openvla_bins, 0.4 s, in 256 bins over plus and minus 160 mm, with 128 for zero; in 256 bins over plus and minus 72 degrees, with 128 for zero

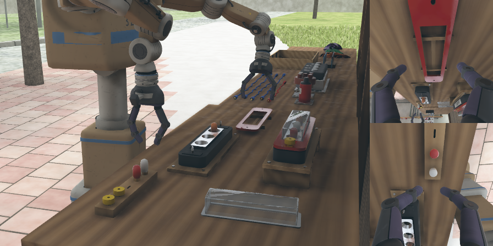R -97 41 1145, 0 96 29, -93 -10 35, 33, tips 0 -25 146, 0 25 147. L 291 -110 1724, -14 98 -11, 94 10 -34, 98, tips 0 58 146, 0 -57 147. Base. Camera 476, 0 -96 -28

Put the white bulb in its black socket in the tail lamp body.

120 137 119 128 128 128 67 128 128 128 128 128 128 128 128 128 128 128 128 198 128 128 128 128 128 128 128 128 128
